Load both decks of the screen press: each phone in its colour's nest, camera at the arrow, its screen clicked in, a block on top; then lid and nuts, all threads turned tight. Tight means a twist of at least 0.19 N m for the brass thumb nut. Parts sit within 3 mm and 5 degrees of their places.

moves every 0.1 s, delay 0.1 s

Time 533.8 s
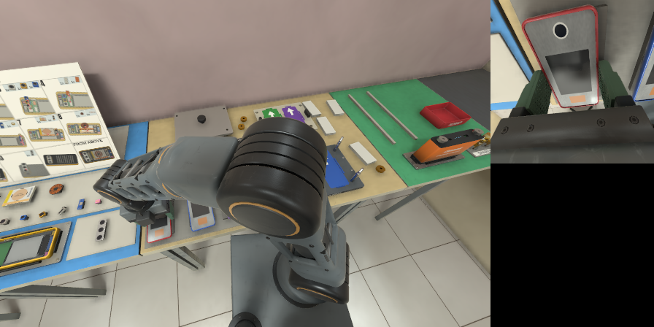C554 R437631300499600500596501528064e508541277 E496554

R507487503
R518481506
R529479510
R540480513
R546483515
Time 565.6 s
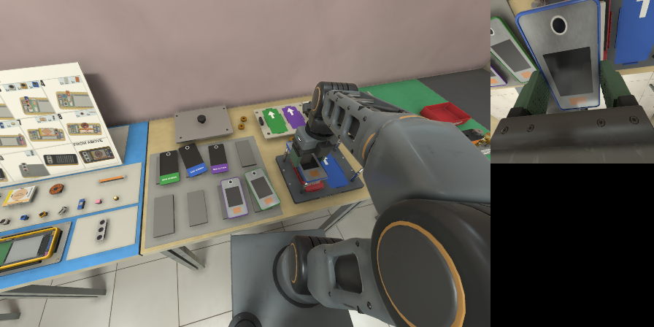C554 R547608336499600500597501526068e539534254 E496554

R551510516
R546521515
R539530513
R527536509
R515536505
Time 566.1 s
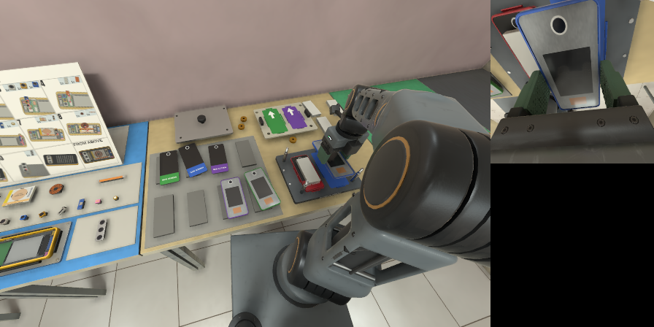C554 R570617343499600499597501525068e541534270 E496554

R506529501
R502521500
R500510500
hold
hold
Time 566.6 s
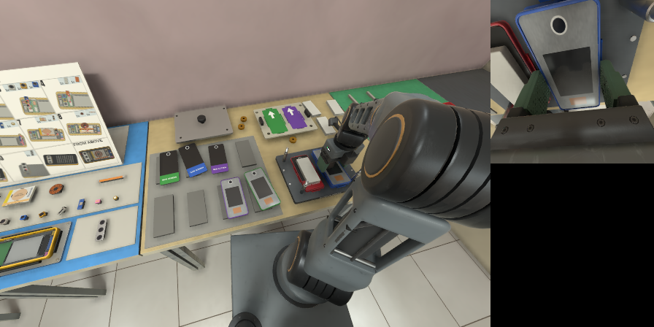C554 R572629344500600500597500525068e545534278 E496554

R500500500
hold
R500504500501500500500
R501507500
R501508500
R500506501
R500503500
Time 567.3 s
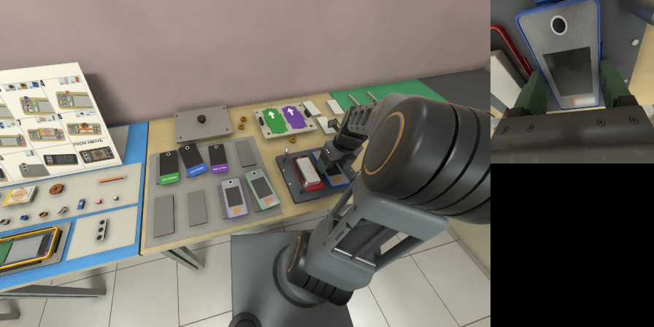C554 R573631344500600500597500525068e545535279 E496554

hold
hold
R500500500500500500500
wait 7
R500500500500500500510
R500500500500500500508
hold
hold
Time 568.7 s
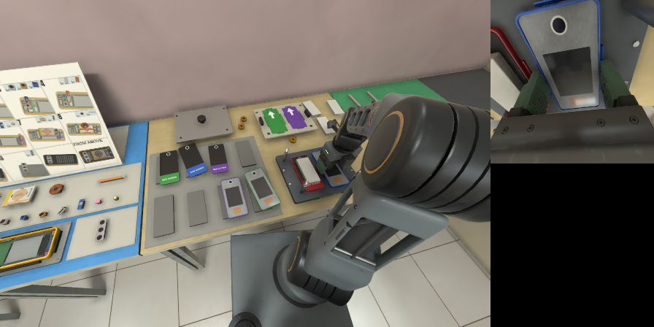C554 R573631344500600501597499525068e545535279 E496554

hold
hold
R500499500
R500497500
R500494500
R500492500
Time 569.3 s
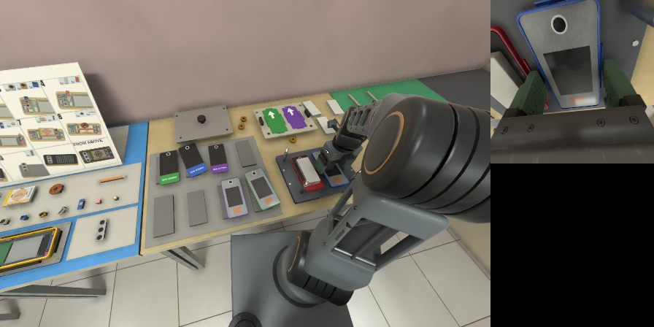C554 R573631344500600501597499525076e545535279 E496554

R500492500
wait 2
R500500500
hold
R500498500500500500496
R499491500
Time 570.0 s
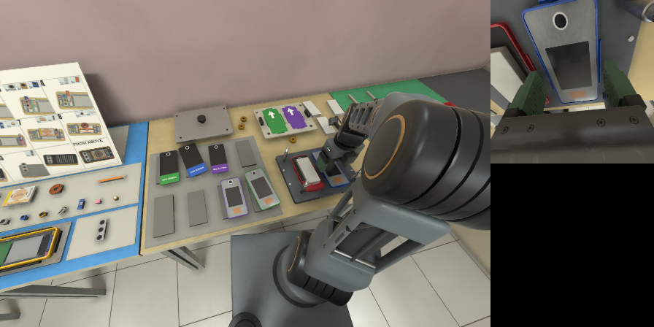C554 R573628344500600500597500525076e544534278 E496554

R497482500
R490471501
R480465502
R466467502500499500500
R455475502500498501500
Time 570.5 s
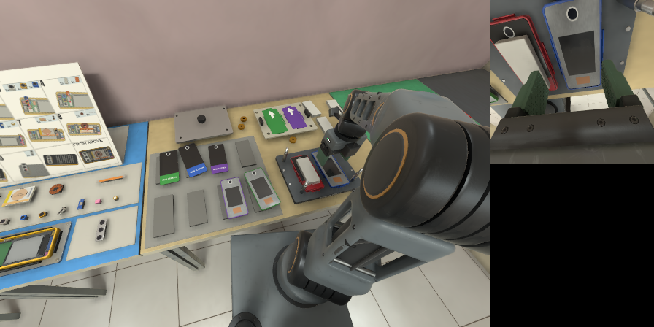C554 R568617344501600501597499525072e541534271 E496554

R447485502500497501500
R444493502500497500500
R442499502500497500500
R442502503500497501500
R443504503500496501500
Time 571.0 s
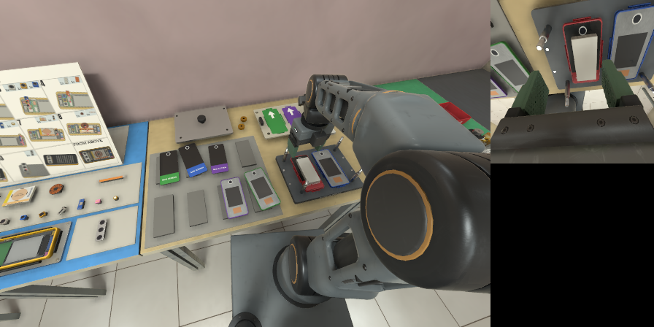C554 R541610345501600501596499529072e540533265 E496554

R443504503500496501500
R443504502500496501500
R441504503500496501500
R442504503500496501500
R442504503500496501500
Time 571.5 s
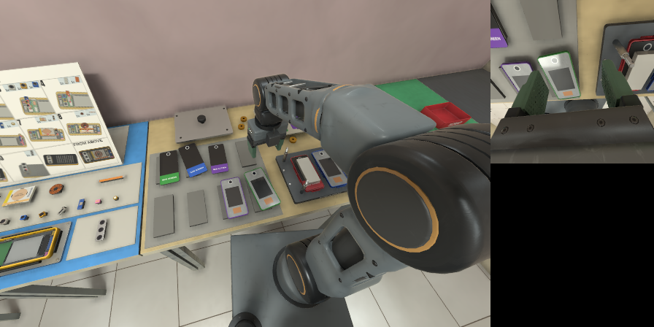C554 R512611346500600501593500536072e538534271 E496554

R442504503500496501500
R442505503500496500500
R443506503500497500500
R442508503500497501500
R442511503500497501500
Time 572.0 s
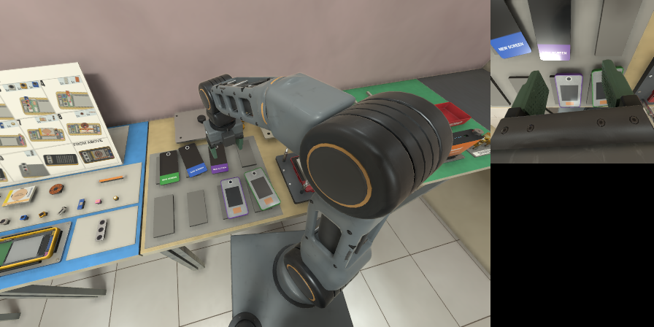C554 R482613347500600501591499542072e529536282 E496554

R446516503500497501500
R455523502
R466527502500499501500
R480526501
R491520501
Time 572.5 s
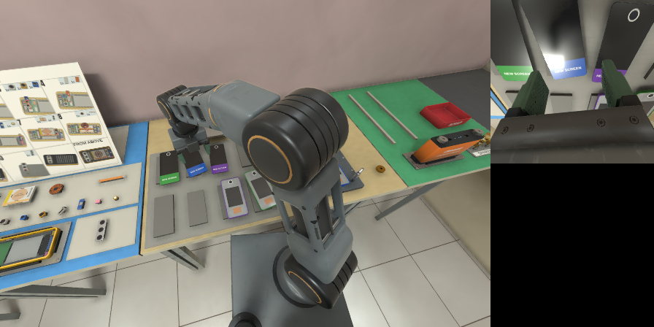C554 R457621348500600501589500546072e514542292 E496554

R498511500
hold
hold
R500501501
R500506501
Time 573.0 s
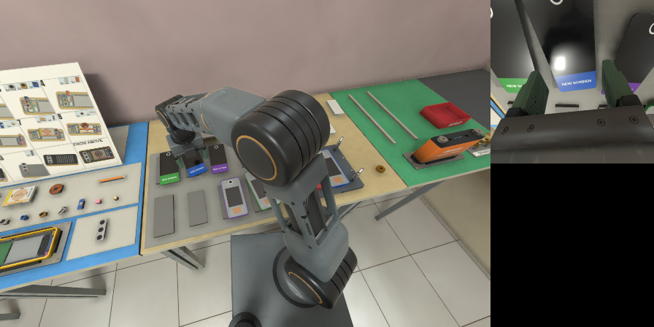C554 R455627348499600501589501546072e511544294 E496554

R500512501
R500515500
R500513500
R500507500
hold
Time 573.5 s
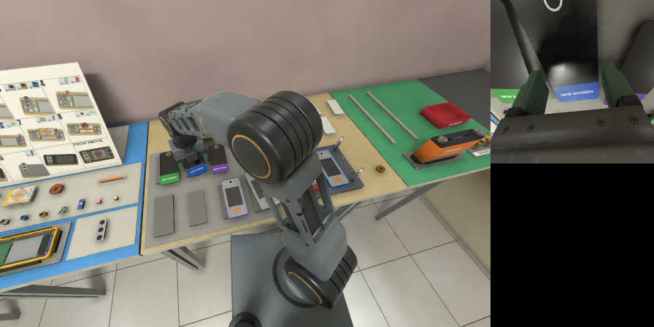C554 R455632349499600501589501546072e510545296 E496554

hold
R500501500
hold
R500501500
hold
hold
R500501500500500499485
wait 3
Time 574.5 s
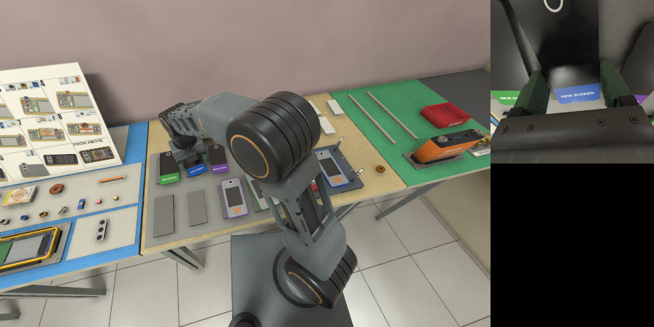C554 R454633349499600500589500546064e509546296 E496554

hold
hold
R501499501498500499500
R501495501495500497500
R500493500493500497500
R501494498495500497500
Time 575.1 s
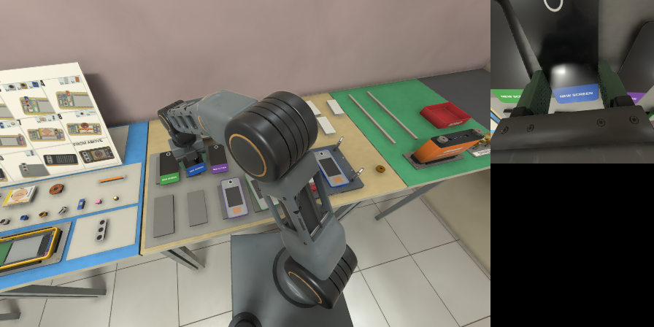C554 R455632349502600496589500546063e509546297 E496554

R502495496497500498500
R502495495
R502491496
R502486498
R506478499
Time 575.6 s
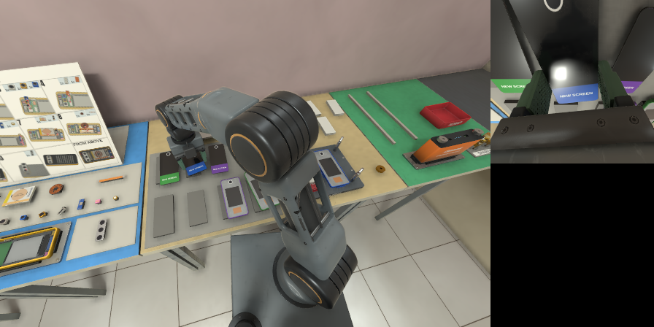C554 R456628347504600492589500546063e509546297 E496554

R514471499
R526468499500501501500
R538471498
R547478497501502500500
R551485497501503500500
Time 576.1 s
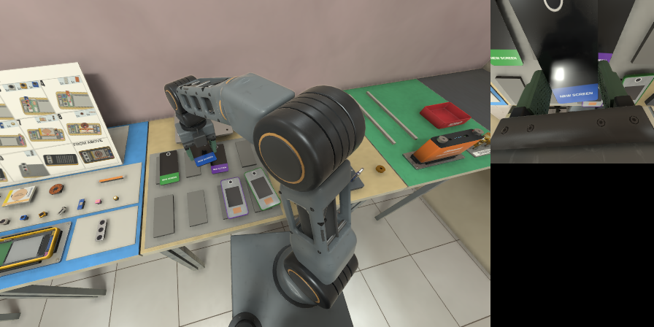C554 R468614346503600492589501545063e518540290 E496554

R553491497501503500500
R554495497501503500500
R554498496501503500500
R555499496501503500500
R556499496501504500500
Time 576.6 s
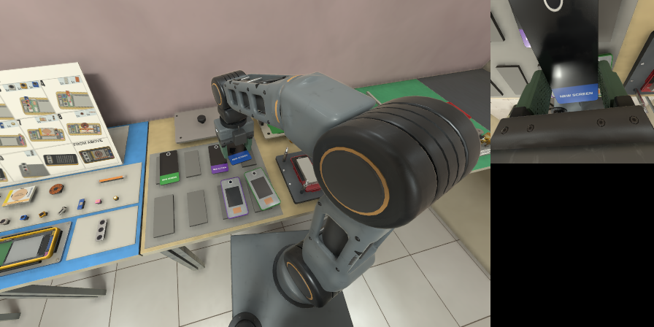C554 R496610344501600494592501540063e533535279 E496554

R555498497502504499500
R555498497502504499500
R555499496501503500500
R556499496501503500500
R555499497501504500500
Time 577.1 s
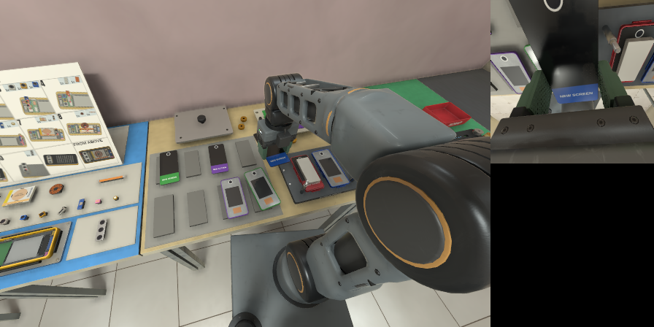C554 R524610342500600497594501534063e540533267 E496554

R555499497501504500500
R555499497502503500500
R555502497502503499500
R555506497501503499500
R553513497500503500500
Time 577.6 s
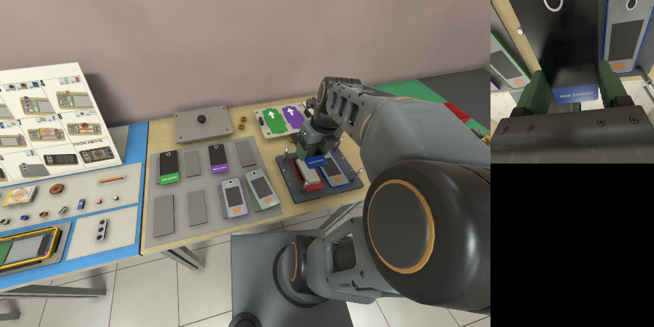C554 R552610341500600500596500528063e539534262 E496554

R550522497501502500500
R540530497
R528535498500501499500
R516532499
R507525500
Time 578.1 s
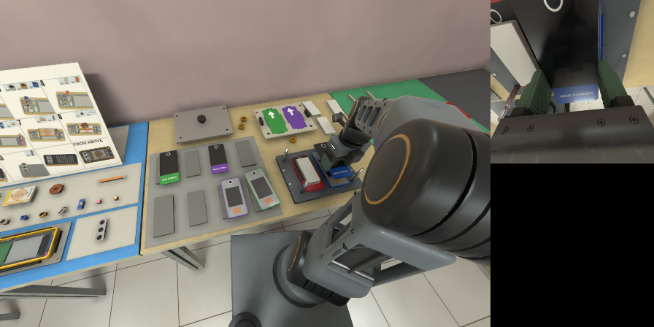C554 R572623340499600500597501525063e541534270 E496554

R502515500
hold
hold
hold
R500503500500499500500
R501506500
